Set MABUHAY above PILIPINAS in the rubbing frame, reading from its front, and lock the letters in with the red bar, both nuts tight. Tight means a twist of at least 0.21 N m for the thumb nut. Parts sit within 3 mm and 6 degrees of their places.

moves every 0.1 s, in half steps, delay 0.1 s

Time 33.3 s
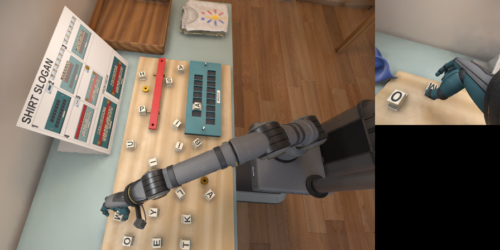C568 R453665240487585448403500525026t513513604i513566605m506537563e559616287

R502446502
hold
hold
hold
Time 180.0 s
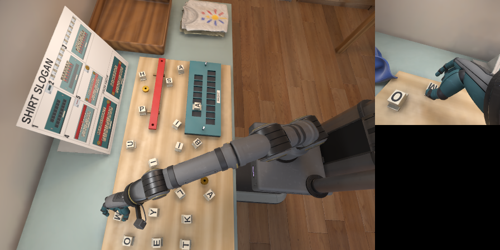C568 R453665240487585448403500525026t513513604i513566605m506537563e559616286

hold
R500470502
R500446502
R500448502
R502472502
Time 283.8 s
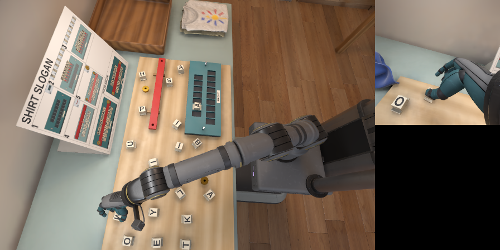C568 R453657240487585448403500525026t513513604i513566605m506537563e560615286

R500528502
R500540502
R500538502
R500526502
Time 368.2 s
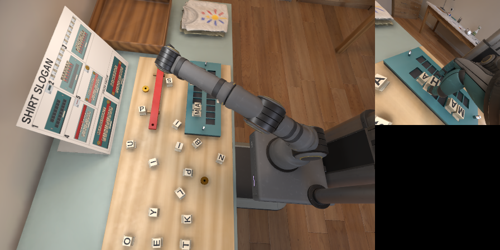C568 R519659361499598521600500501012t513520605i513553606m505537555e558613304

R510510497
hold
hold
hold
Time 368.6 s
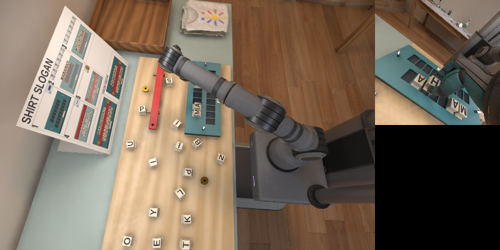C568 R521661360502598521600500493012t512521604i513553606m505537555e557613305

R500500500
R502504500498500500500
R504506500
R504510502
R502512500
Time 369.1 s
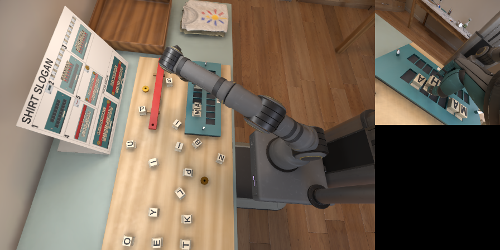C568 R521662360502598520600500493012t512521604i513553606m505537554e557613305

R500514500
R500514500
R500512500
R500512500
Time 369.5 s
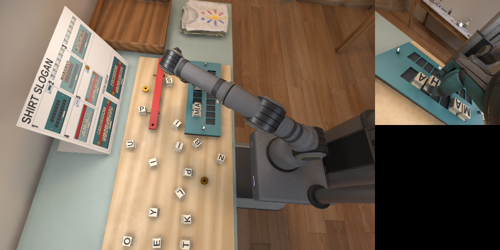C568 R521665360502598520600500493012t512521604i513553606m505537554e557613304

R500512500
R500514500
R500514500
R500512500
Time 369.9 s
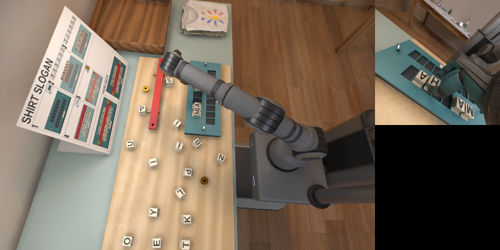C568 R521667360502598520600500493012t512521604i513553606m505537554e557614304

R500512502
R500508502
hold
hold
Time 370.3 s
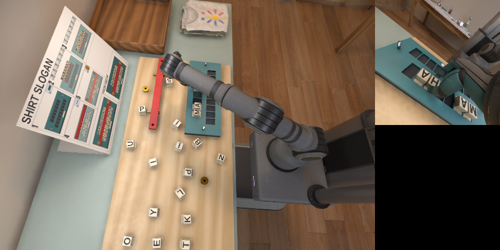C568 R521669360502598520600500493012t512520604i513553606m505537554e557614304

hold
R500500500t500504499i501496499
R500502500t500501500i500499500
Rt500499500i500501500
Rt500498500i500502500
R500496500t500498500i500502500
R500490500t500497500i500503500
R500476502t500492500i500511500m500499502
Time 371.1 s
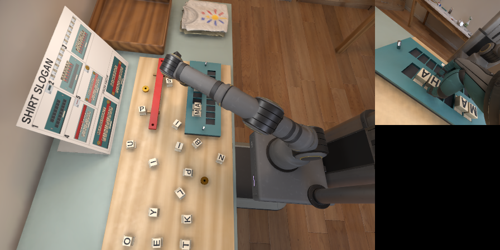C568 R521669360502598520600500493016t512518604i513555606m505537554e557614304

R500462500i500511500m500498503
R497448488498490500500t501496500m500500505
R489438471498478500500m500500505
R482436446498458500500t500501500m500501505
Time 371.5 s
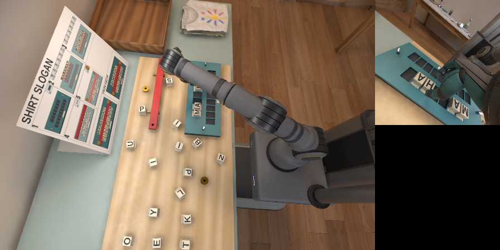C568 R521660358501598520600500498027t513512604i513566606m505536559e559611303

R474438424496442500500
R465458399494422499500
R459478384494410499500
R454494374496402496500
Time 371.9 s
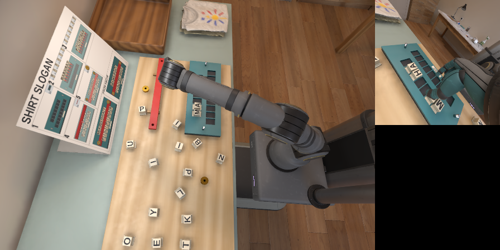C568 R516652345494599516594500534027t513512604i513566606m505537562e564604294

R454498372496400496500
R454500372495400494500
R454500372495400494500
R452500372495400494500
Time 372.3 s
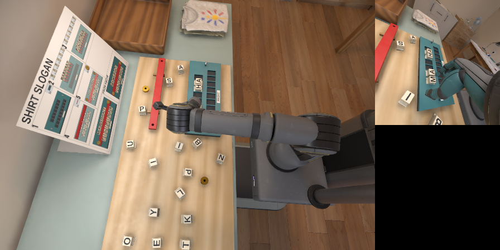C568 R507652318489599507550499587027t513512604i513566606m505537562e579595284

R452498372497400494500
R452498372497400494500
R452500372499400494500
R450508373499400494500
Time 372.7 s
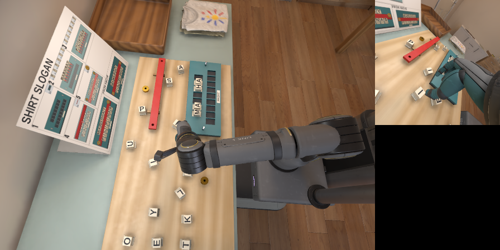C568 R499652294491600499489500599027t513512604i513566606m505537562e585592282

R452518372502402496500
R452526372502402496500
R452530372502400496500
R450530373502400496500
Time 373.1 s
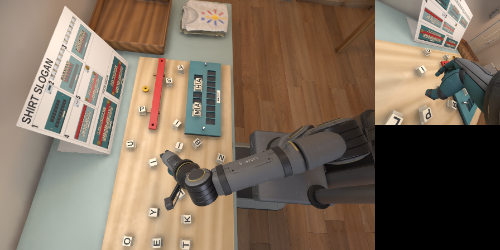C568 R491656270496600497433500574027t513512604i513566606m505537562e585593279

R450530375504402498500
R456530386504410498500
R461530402502422500500
R470530429500442500500
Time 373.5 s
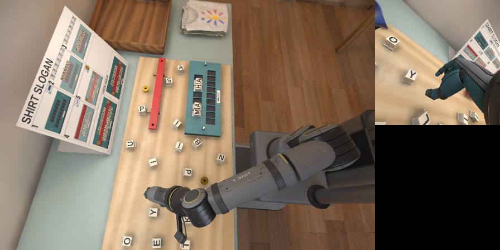C568 R484661249500600500403500526027t513512604i513566606m505537562e580596277

R479528450500460500500
R487520475500478500500
hold
hold
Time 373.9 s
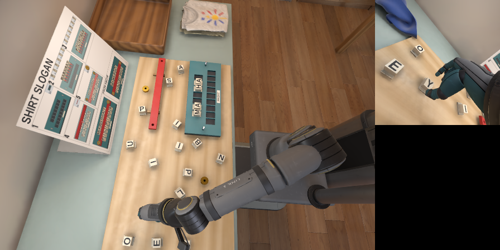C568 R481665242500600500400500507027t513512604i513566606m505537562e576599276

hold
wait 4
R498500504
hold
hold
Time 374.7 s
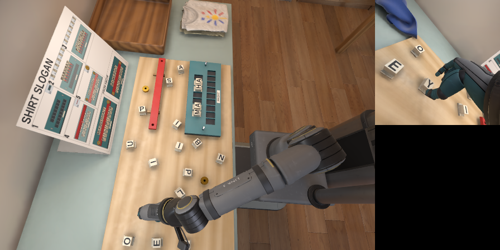C568 R481665242500600500400500508027t513512604i513566606m505537562e576599276

hold
R500514502t500503500i500497499
R498530502t500505500i500495499
R498534502t500505500i500495500
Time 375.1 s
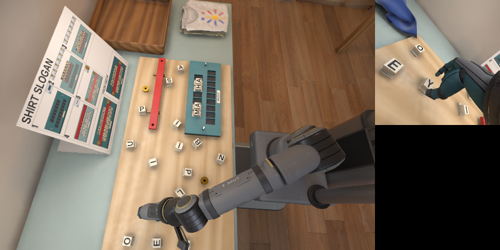C568 R481668242500600500400500508023t513514604i513564605m505537562e576599276

R498526502t500504500i500496500
R500514502t500504500i500496500
Rt500504500i500495500
Rt500504500
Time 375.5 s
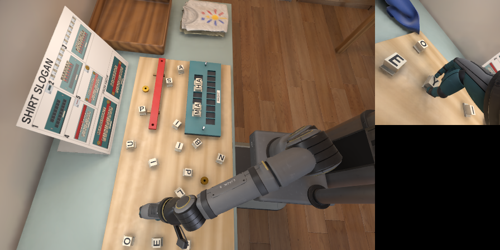C568 R481671243500600500400500508017t513519604i513560605m505537562e575600275

Rt500504500i500496500
Rt500504500i500495500
Rt500504500i500495500
R500492502t500503499i500497499
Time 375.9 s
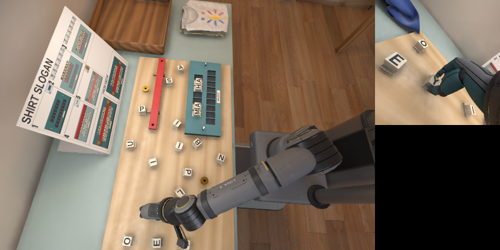C568 R481671243500600500400500508012t513522605i513556606m505537562e575600275

R500484502t501507498i501494498m500500497
R500468502
R498454504t500508498i501493498
R498440518m500500497
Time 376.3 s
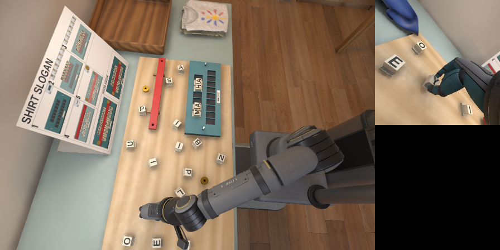C568 R481667243500600500400500508011t513523604i513555605m505537560e576599276

R498436538
R499432568m500500497
R500434595
R503448624m500500497
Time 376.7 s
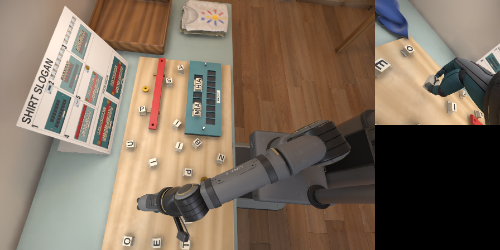C568 R480655253500600500400500508011t513523604i513555605m505537557e579595282

R508466646
R515482657
R519492661
R527498660
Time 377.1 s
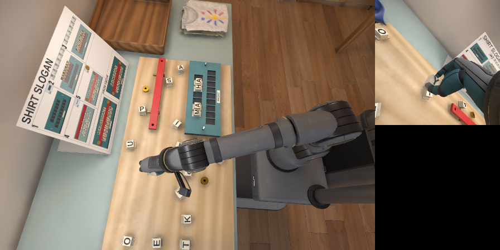C568 R482651279499600500400500508010t512523604i513555605m505537554e585590292

R531500660
R537500657
R543500656
R549500654
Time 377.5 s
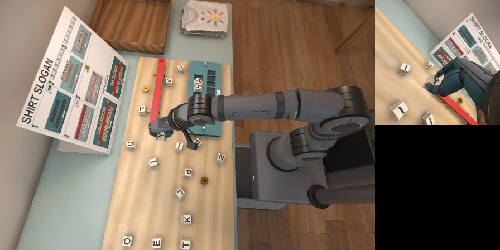C568 R488651308500600500400500508010t512523604i513555605m505537554e590588298

R553500651
R558500649
R564502646
R568508642
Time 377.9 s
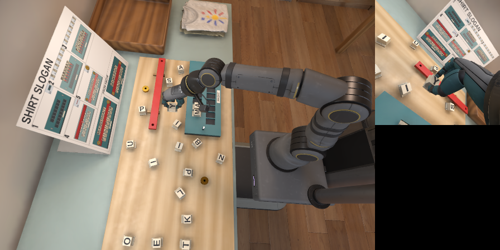C568 R497651335499600500400500508010t512523604i513555605m505537554e593588304

R571518637
R577524633500498498500
R578528628
R575530615
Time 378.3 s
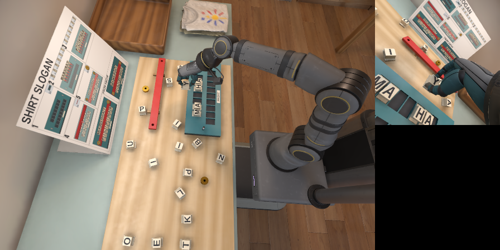C568 R509654357500600499400500507010t512523604i513555605m505537554e593588308

R565532596
R550530571
R535528548
R521520526
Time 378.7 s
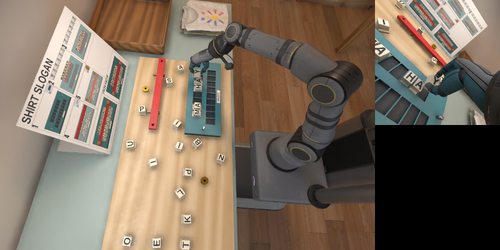C568 R520659373500600499400500507010t512523604i513555605m505537554e592591315

hold
hold
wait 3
R498498498
hold
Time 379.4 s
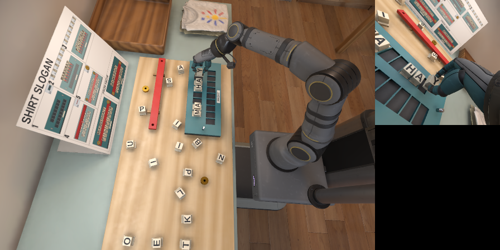C568 R521661375500600500400500507010t512523604i513555605m505537554e592591317

R498500498
hold
Rt502507499
hold
hold
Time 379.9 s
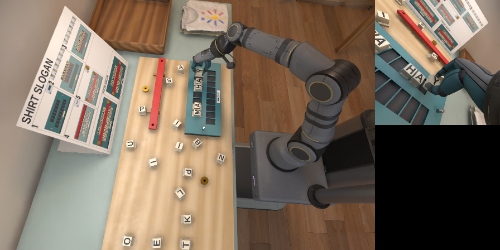C568 R521661375500600500400500507011t513523604i513555605m505537554e592591316

R500502500500502502500
R502506502
R502510502498504502500
R500512502
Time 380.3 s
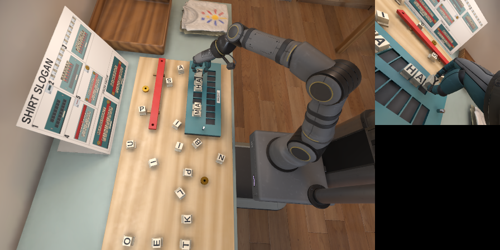C568 R521662375499600500400499508011t514523605i513555605m505537554e592591316

R500514500
R500514500
R500514500t500507498
R500512500
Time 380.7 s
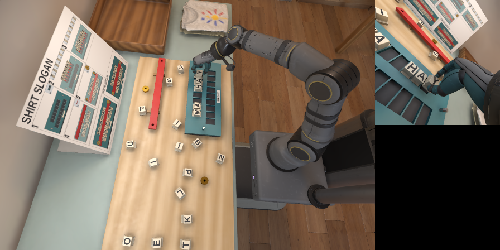C568 R522664375499600499400499509011t514523605i513555605m505537554e592591317

R498512500
R498512500
R498514500
R500514500
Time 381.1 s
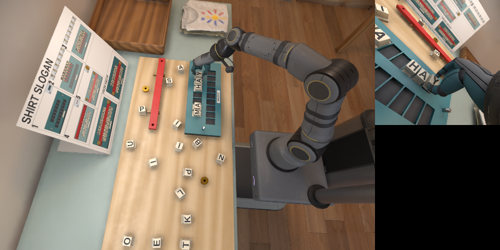C568 R521667375499600499400499509011t513523604i513555605m505537554e591592318

R500514500
hold
hold
R500500498
